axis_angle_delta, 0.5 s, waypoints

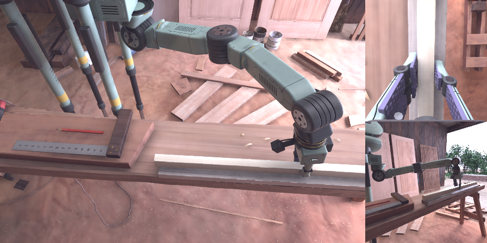R 770 -492 60, 29 1 -96, 1 -100 -1, 24. Camera 454 -812 646, -5 61 -79, 100 7 0

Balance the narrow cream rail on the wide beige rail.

position: 0.1 0.0 -0.6; rotation: -0.24 -0.48 -0.84 0.5; gripper: 4.2
